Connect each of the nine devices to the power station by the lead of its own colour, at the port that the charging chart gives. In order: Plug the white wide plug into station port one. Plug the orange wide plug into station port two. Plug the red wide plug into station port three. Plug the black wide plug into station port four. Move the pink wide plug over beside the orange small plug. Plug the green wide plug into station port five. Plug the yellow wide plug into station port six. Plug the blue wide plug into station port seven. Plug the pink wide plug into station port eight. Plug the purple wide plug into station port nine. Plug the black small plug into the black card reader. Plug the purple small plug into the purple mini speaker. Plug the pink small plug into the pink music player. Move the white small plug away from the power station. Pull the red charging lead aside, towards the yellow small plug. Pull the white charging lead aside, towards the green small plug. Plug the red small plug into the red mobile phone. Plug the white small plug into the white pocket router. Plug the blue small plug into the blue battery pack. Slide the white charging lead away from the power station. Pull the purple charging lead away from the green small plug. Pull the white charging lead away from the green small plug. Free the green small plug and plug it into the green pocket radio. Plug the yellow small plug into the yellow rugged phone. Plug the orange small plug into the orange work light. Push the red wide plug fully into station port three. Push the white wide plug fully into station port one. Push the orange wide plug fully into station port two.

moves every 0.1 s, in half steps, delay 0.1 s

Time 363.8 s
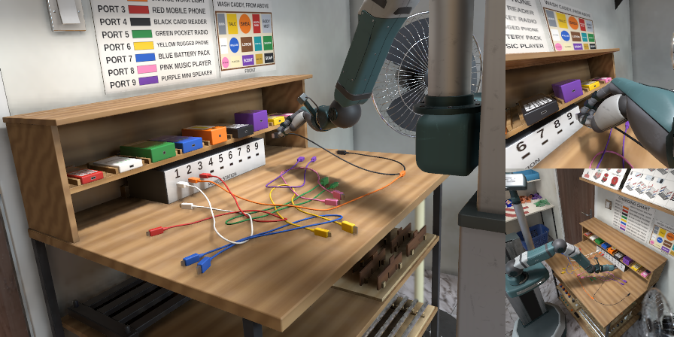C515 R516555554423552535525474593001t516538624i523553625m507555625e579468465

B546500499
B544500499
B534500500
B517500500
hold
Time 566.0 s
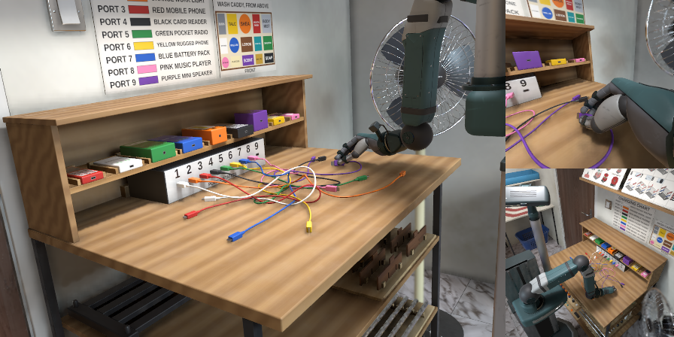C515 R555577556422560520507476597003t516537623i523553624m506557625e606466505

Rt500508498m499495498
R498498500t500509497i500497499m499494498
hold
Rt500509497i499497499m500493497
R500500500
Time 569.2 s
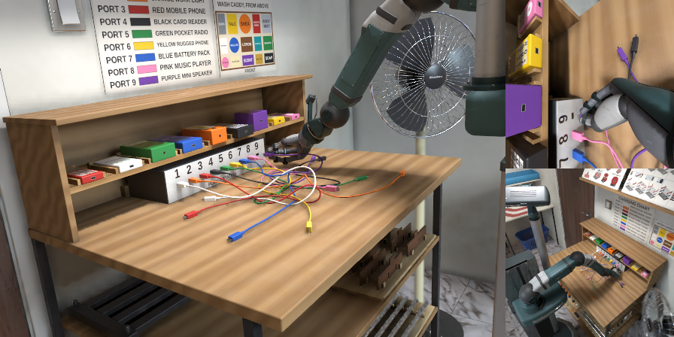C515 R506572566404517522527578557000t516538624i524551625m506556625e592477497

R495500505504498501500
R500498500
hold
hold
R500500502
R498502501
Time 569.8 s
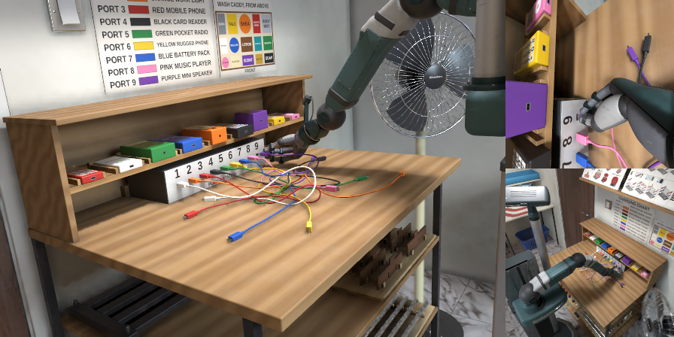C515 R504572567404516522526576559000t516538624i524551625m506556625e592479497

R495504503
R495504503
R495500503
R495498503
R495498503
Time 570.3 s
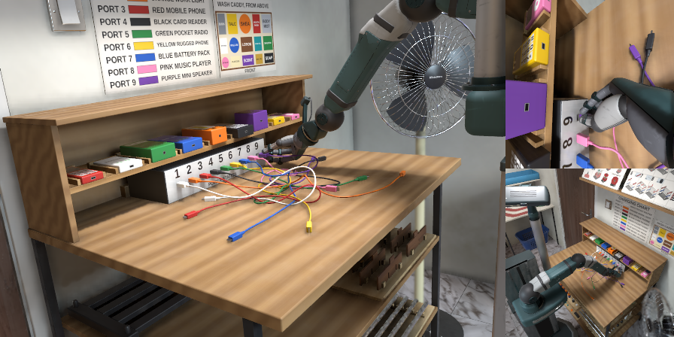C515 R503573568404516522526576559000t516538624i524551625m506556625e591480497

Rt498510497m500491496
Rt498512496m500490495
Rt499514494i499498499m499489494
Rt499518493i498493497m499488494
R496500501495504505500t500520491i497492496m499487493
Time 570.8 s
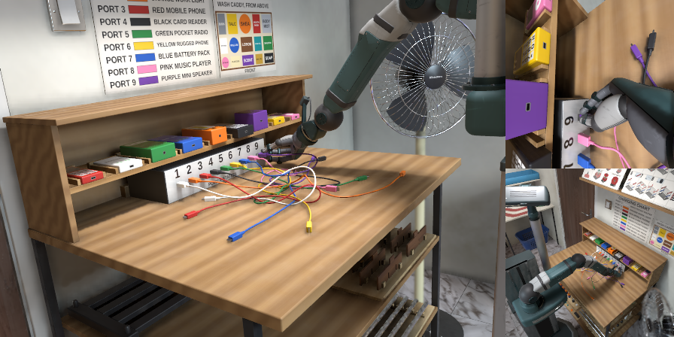C515 R503573568404516522526576559000t516539624i523550624m506556625e591480497

R494502499492506506500m499486493
R491500502500498498500t500521491
R490498506511490490500
R488498507508492494500
R484500507500500502500
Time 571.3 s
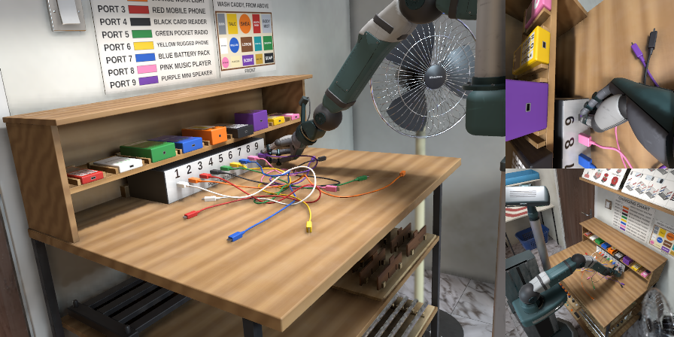C515 R502573569404518521527575560000t514540623i522549624m503556624e591481497

R483500504
R483498504
R484498507
R486498507t504520492i499492497m503489495
hold
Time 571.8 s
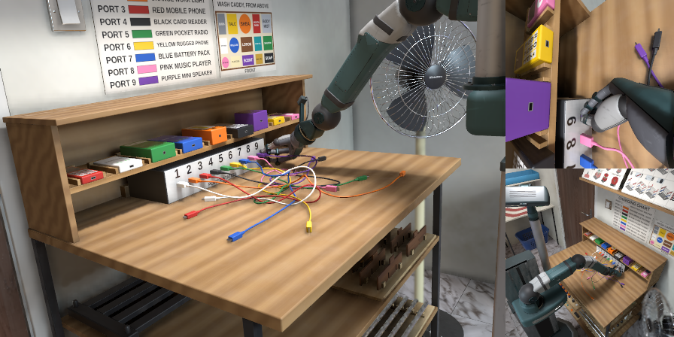C515 R501573570404517521526576559000t514540623i522549624m503556624e591482497

R491500502
R489498504500500502500
R489498504
hold
hold
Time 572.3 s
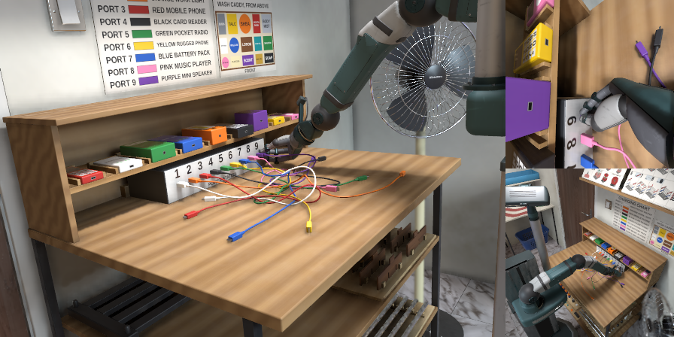C515 R501573569404516522526577559000t516540623i524549624m507556625e591482497

R498498500t501519492i498494497
R505498495t500517492m499489495
R505500495t500516493i498494497
R503500497500500500500t500513495i498496498m499490496
R503500497t500514495i498495498m499489495
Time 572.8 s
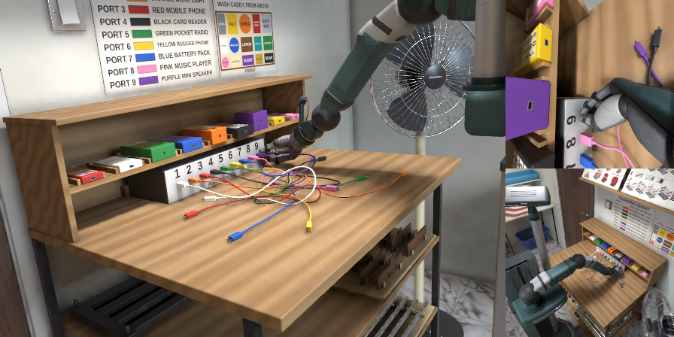C515 R501573569404516522526576559000t517540623i524550624m506557626e591482497

hold
hold
R498500500
R495500503t500510496i499496498m500491496
Rt500504499i500499500m500497499
R500500500t500499500i500502500m500501500
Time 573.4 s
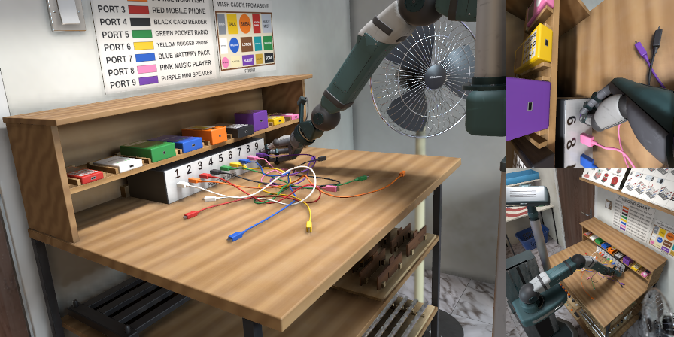C515 R501573569404516522526577559000t516540624i523549624m506557625e591482497

Rt500497500i500504500m500504500
Rt500496500i501506500m500505500
Rt499490500i502514501m500509500
Ri500513501m501506500
Rt499494501i499508501m501502500
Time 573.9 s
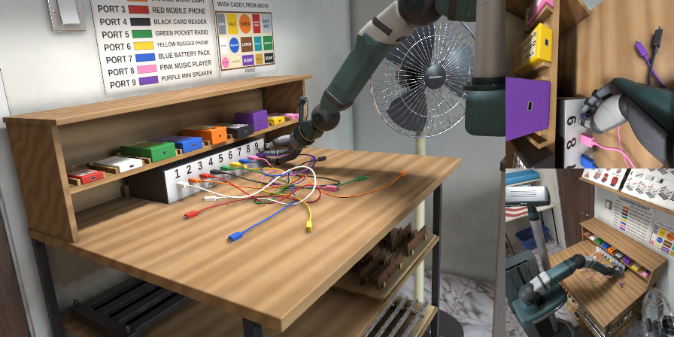C515 R501573569404516522526577559017t516531624i525561624m506565626e591482497

Ri499504501
Ri500502501
Ri500503501
R507498497
R516496493
R529494490500502500500i501500500
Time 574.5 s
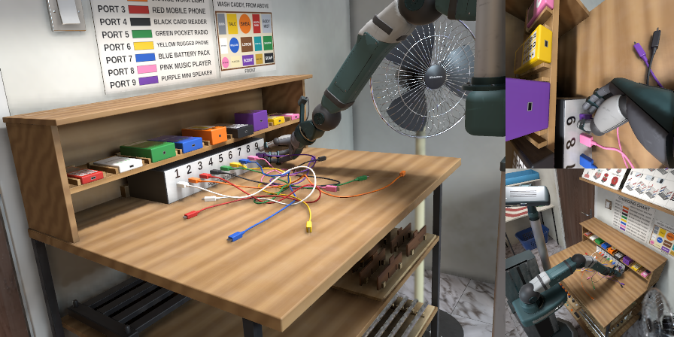C515 R502573569404516522526576559021t515529625i523565626m507565626e591481497

R538488488
R545478490500504500500i500499500
R545468490500504500500
R538470495
R528476496500502500500
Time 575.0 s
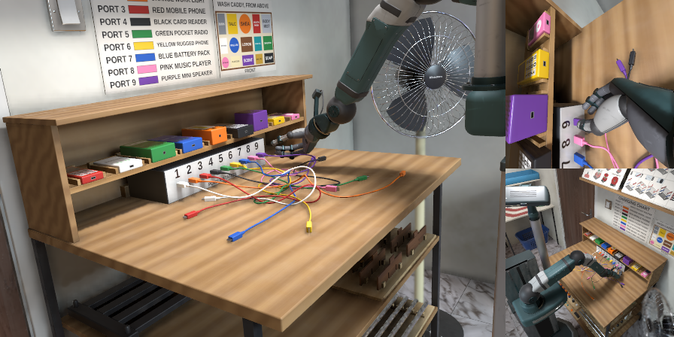C515 R514567566404516525528576558021t515529625i524565626m507564626e595469497

R515488499
hold
hold
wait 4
R507498504506494491500t500504499i500497499m500498499
R517496508515486481500t500509498i500495499m500496499
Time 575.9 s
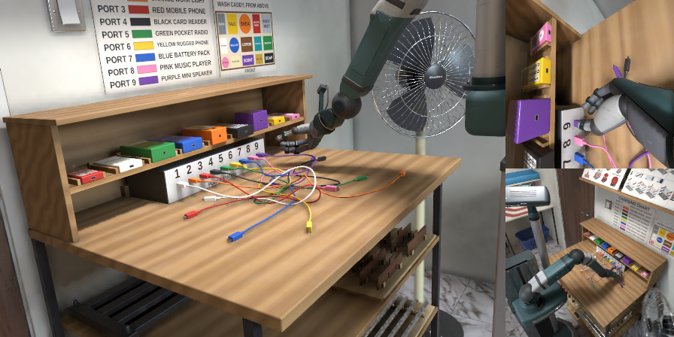C515 R515565566405516525528576558021t515529625i524565626m507564626e596467497

R525494514524476469500t500504499i500498499m500498499
R531494517530470460500t500507498i500497499m500497499
R534494520531466456500t500497501i500501501m500500501
R535494518531464456500
R535494518529462453500i500501501m500501501
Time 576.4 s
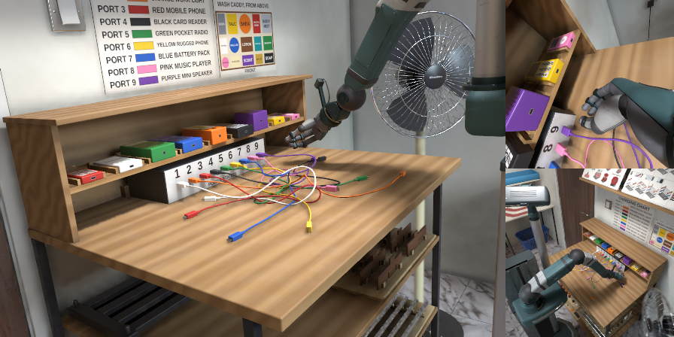C515 R523565570410543509531550581011t515535623i524561625m507561625e601463499

R533494518529460455500
R533494518527460455500
R533496518527458455500
R531494517525458456500
R531494516525456456500
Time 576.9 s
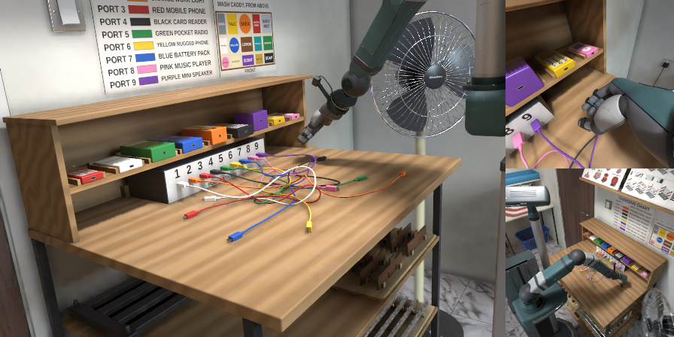C515 R532565574434575495511517598015t515532624i524562626m507562626e606459501

R530496513522456458500
R530496513522454458500
R529496515522452458500
R530498513520452459500
R528498511519452461500
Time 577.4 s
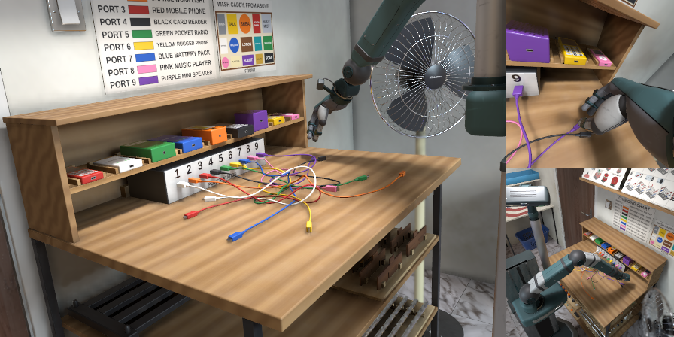C515 R542565578470595492473500596015t515532624i524562626m507562626e609458503

R528498511517452463500
R524498510514460468500
R517498506509472478500
R510500502505484489500
R504498501503494497500
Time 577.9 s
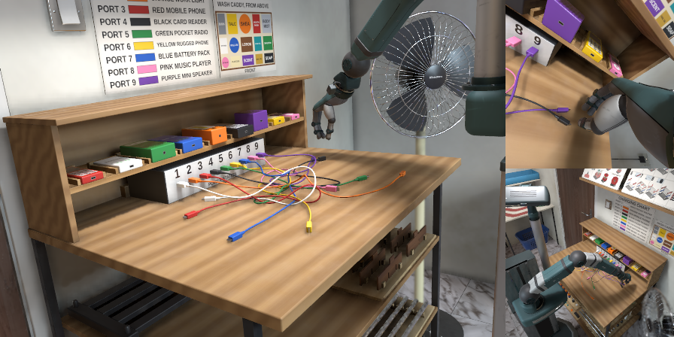C515 R548565580499600499442500582015t515532624i524562626m507562626e610458503

hold
hold
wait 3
R497512497
R493528494500498500500
R488546489500496498500
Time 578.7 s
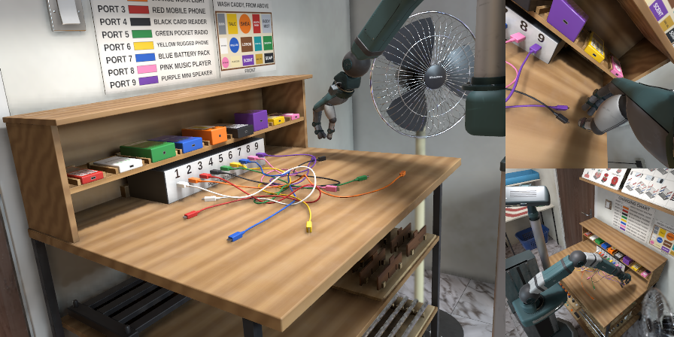C515 R548566580499600500441500581015t515532624i524562626m507562626e609459504

R487556487500494498500
R489556487
R490546489502496500500
R492532492
R495518495
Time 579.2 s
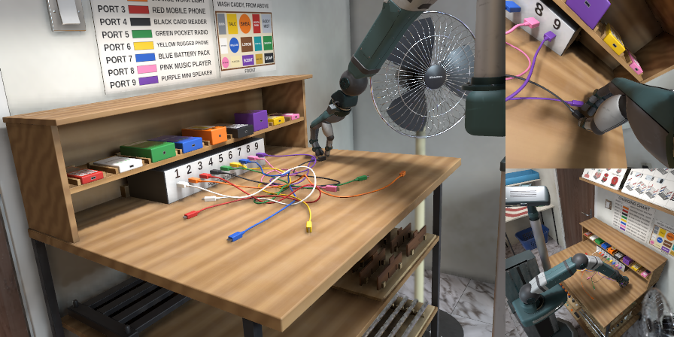C515 R545579577500600501438500578015t515532624i524562626m507562626e606467506

R499508498
hold
R500502498t500505500i500494500m500494500
hold
Rt500506500i500494500m500494500
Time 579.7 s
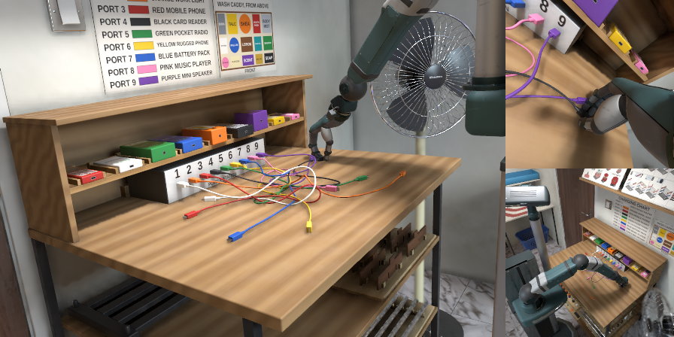C515 R545581577500600501438499578014t515532624i524561626m507561626e605468506

Rt500501500i500493500m500494500
Rt500504499i500497499m500498499
Rt501509497i499496498m499496498
Rt502515495i498496497m499496497
Rm499495497
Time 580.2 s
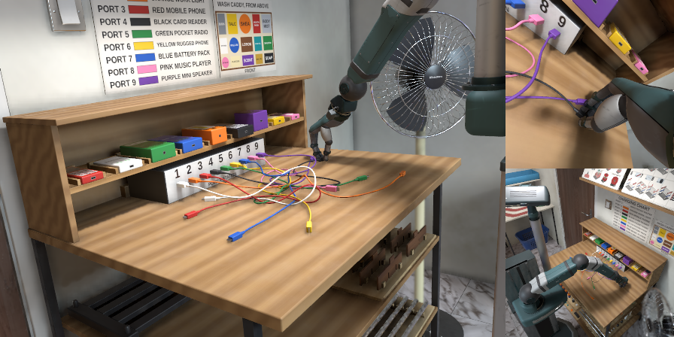C515 R545581577500600501438500578006t515535625i524556626m506556626e605468506

Ri499493498m500494497
Rm500493497
hold
hold
R502490499
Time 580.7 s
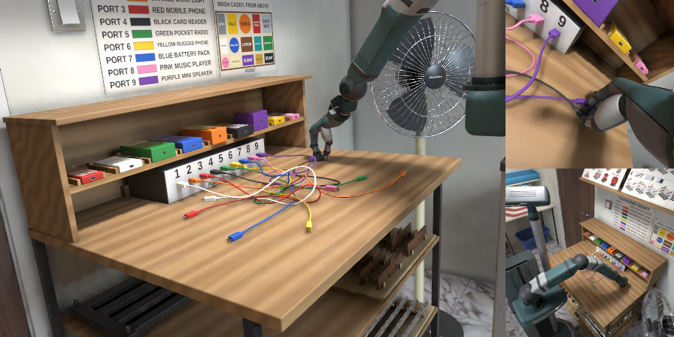C515 R545581577500600501438499578005t515536624i524555626m507556626e605468506

R507476496499496496500
R521458490500490490500
R533450481500482482500
R537456474501466471500
R535472471500452463500
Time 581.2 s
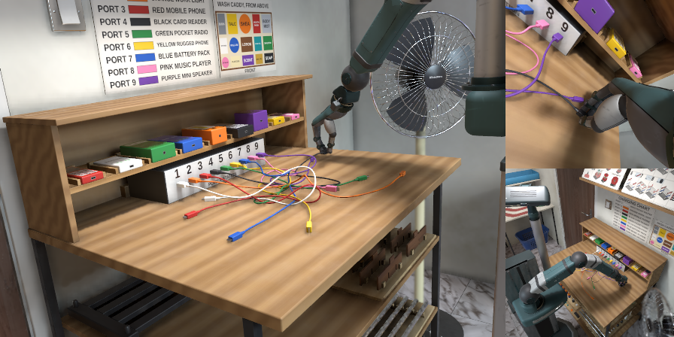C515 R550572574509600502431505572005t515536624i524556626m507556626e608458503

R532488470497442458500
R528494469496436456500
R526498467495430458500
R528500468493428461500
R528500468490428463500
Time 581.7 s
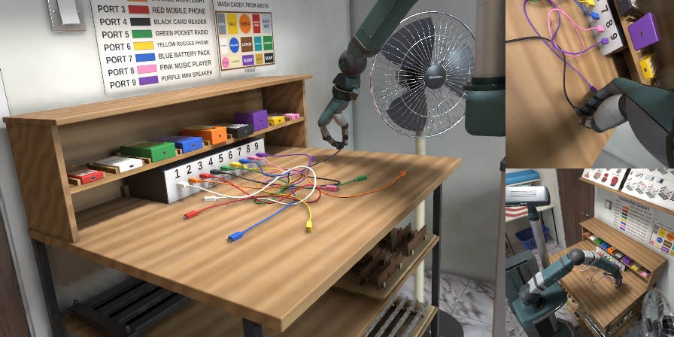C515 R558569567538592513411533531005t515536624i524556626m507556626e608456501

R528500469487428466500
R525504471486426470500
R523508471484426472500
R523512472481426475500
R520512474480426479500
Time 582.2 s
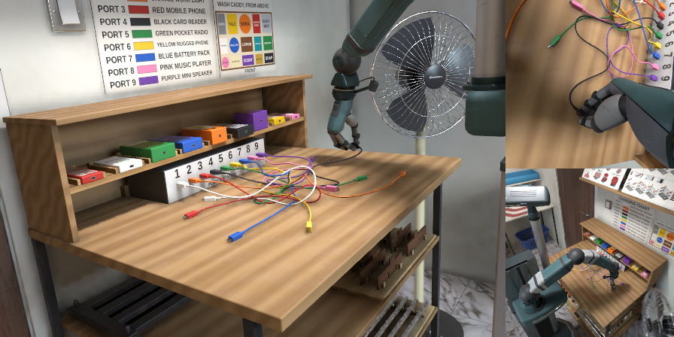C515 R566570559547580536428559463005t515536624i524556626m507556626e606458500

R520512476478426480500
R520512478475428484500
R516514483473428485500
R510516492470428489500
R502520500469430493500
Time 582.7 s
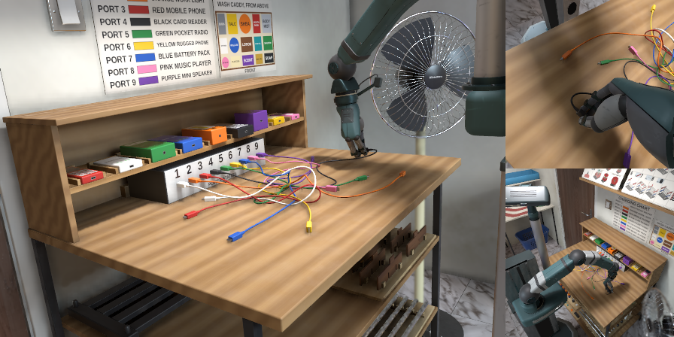C515 R570574555531584545478553418005t515536624i524556626m507556626e603464502

R492522508468436495500
R476518505474448498500
R464514498482462500500
R453510491490474500500
R449510488494480501500
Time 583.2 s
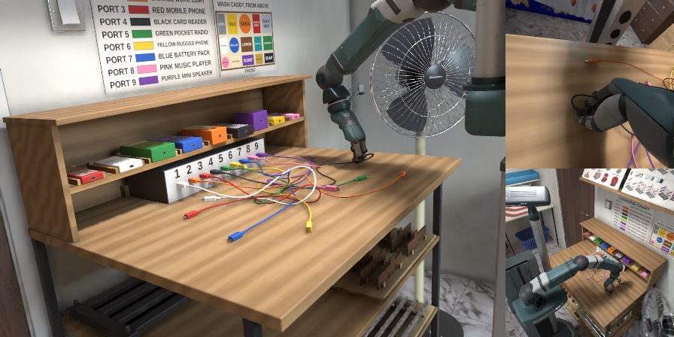C515 R565578555514592536522532408005t515536624i524556626m507556626e599479504

R457508490496486501500
R469504493498490500500
R484500496
R496500499500498500500
R500500500
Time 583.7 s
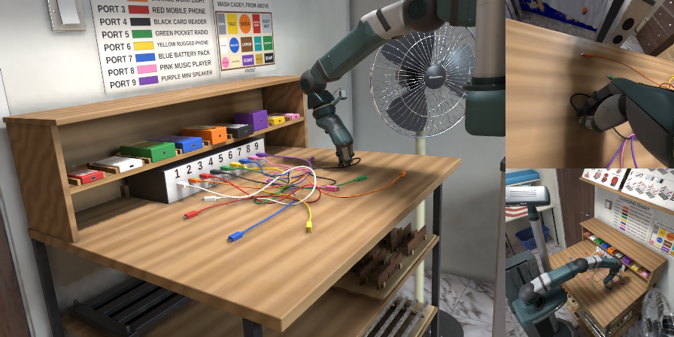C515 R556580553511593534530530409005t515536624i524556626m507556626e595486503

hold
Rt501513496i498493497
Rt501509497i499496498m499497498
Rt500501499i499502499m499503499
Rt500496500i500506500m500506500
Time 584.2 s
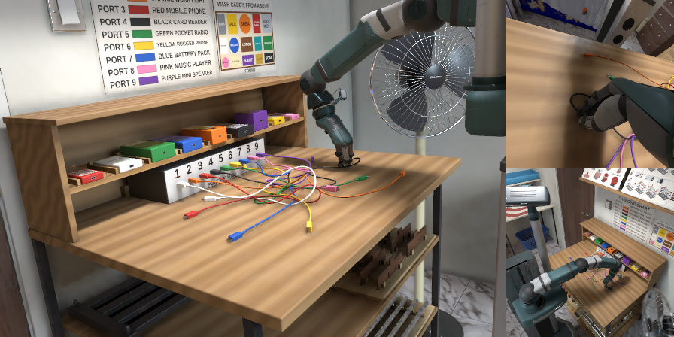C515 R556580553511593534531530410006t515535624i524556626m507556625e595486503

Rt500495500i500506500m500506500
Ri500506499m500506500
Rt500498500i500503500m500505501
Ri500501500m500505501
Rt500496500i500504500m500509501
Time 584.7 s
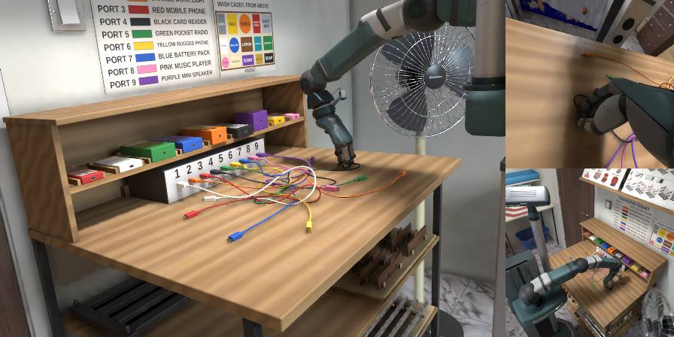C515 R556580553510593534531530410017t515531624i524563625m506562624e595485503

R500498500m500510501
R500494500t500496500m500510501
R500486500
R500476498504504501500m500504501
R502468499514520501500m500498500
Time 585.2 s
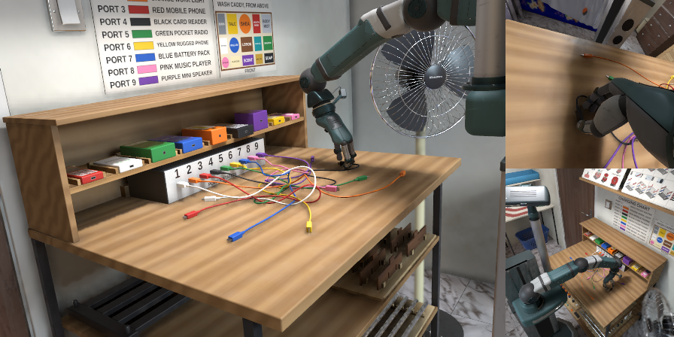C515 R556578553511593534531530410028t515527624i524567625m506572625e595484503

R505468497524540504500m500495500
R507476496533560508500
R509484496537574511500
R509488496536580514500
R509490498532582520500
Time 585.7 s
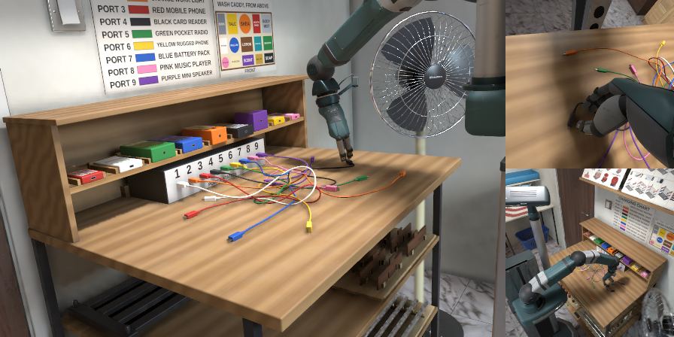C515 R558571553525584549485553417026t515526624i524567625m506568625e599464498

R510492500529582523500
R510492500525582526500
R510492500520582529500
R510492502517582533500
R510494500514582536500
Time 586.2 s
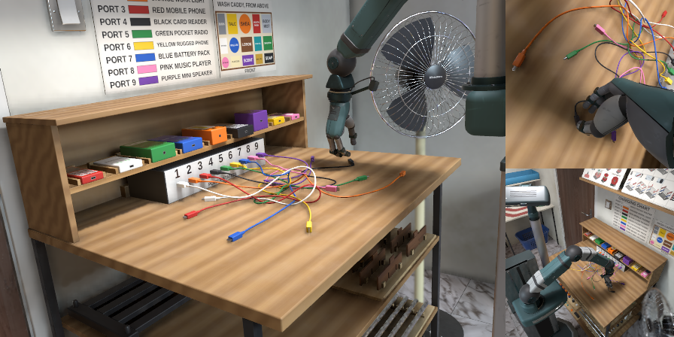C515 R561569553541580543429558459026t515526624i524567625m506568625e604453495

R510494500511582542500
R512494501510580545500
R514494501508578547500
R514496501503574550500
R516496502502572554500
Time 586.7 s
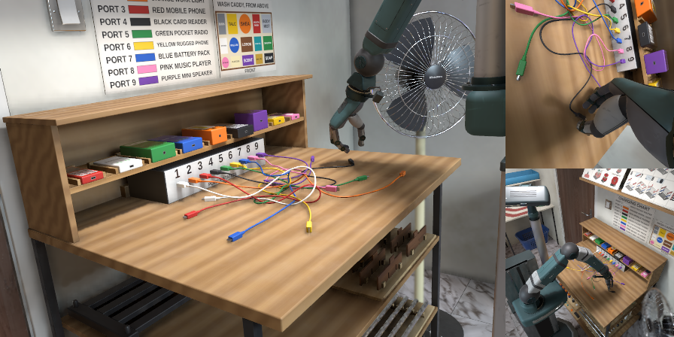C515 R564568552530593520408522533026t515526624i524567625m506568625e612443493

R518498500499570557500
R521500499498568561500
R521502499495564565500
R521504499495562567500
R521506499492558570500
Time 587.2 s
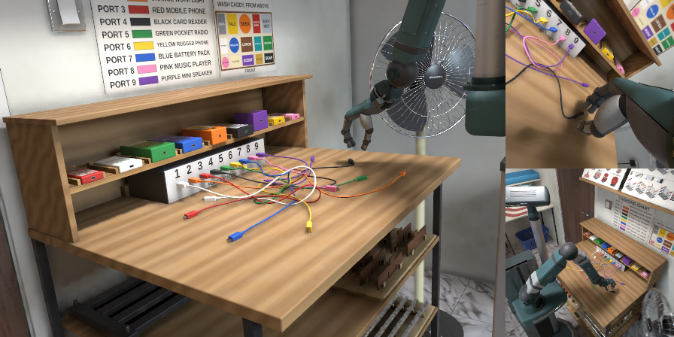C515 R567568552486598512445483582026t515526624i524567625m506568625e616442495

R521510499491554574500
R521514497492548576500
R521516497490542576500
R517516498491532564500
R511514498495520548500
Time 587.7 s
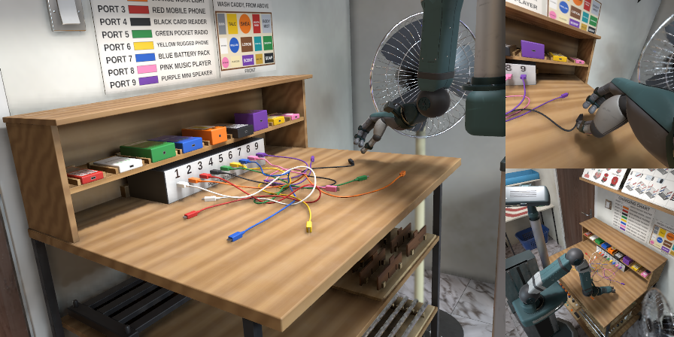C515 R570570551435573521502473596026t515526624i524567625m506568625e613455504

R506510499498510526500
hold
hold
R500500500500500500500
hold
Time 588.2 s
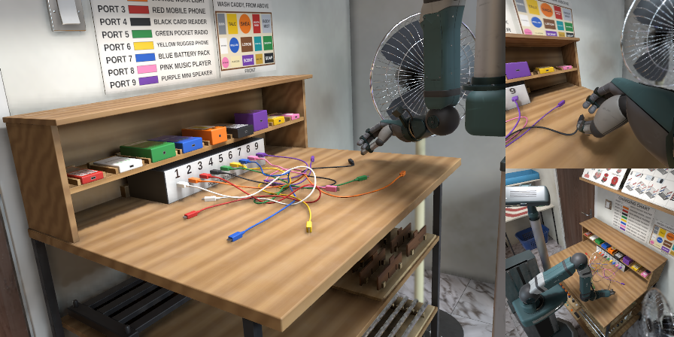C515 R571571551425561525513476596026t515526624i524567625m506568625e612460506

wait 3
R497496503502496490500
R493492504504490476500
R488486507507484461500
R485480511507478450500
R485478513508474447500
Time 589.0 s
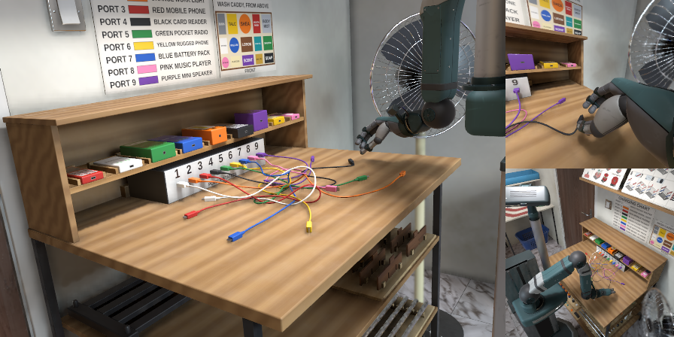C515 R570569553437574522499471596026t515526624i524567625m506568625e614452502

R485480513508470447500
R482480514506468446500
R482482514506466448500
R483482512506464450500
R483482510506462450500
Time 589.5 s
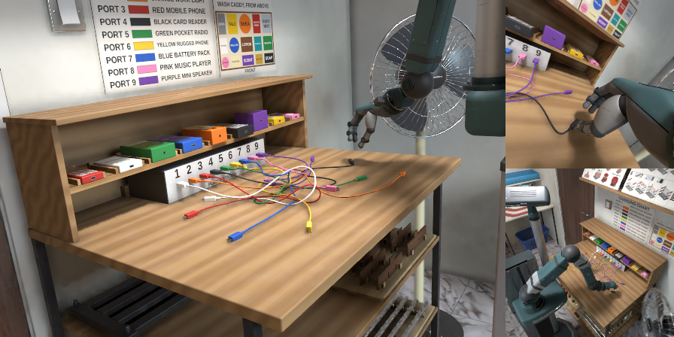C515 R567566556469594515463474589026t515526624i524567625m506568625e616443496

R483482510505460452500
R483484510506460456500
R486488509504466466500
R490490506502476476500
R495494503501486488500
